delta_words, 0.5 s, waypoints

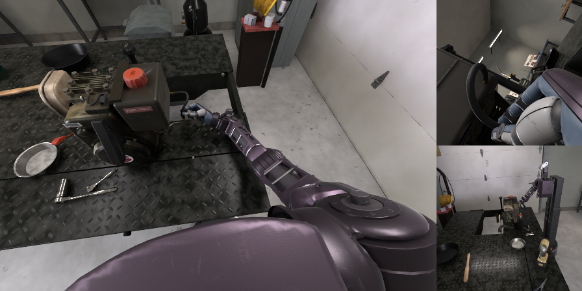R -129 449 400, -77 -40 -49, -52 -3 85, 0, tips 13 30 106, 14 46 106, 5 38 53, -9 36 47, -18 35 43. Base. Head -12 60. Camera 593, 0 87 50, 100 0 0

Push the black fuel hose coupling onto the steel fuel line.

R down 3 tipaway 0t504539478i508464476m500500500r500500500l501499501
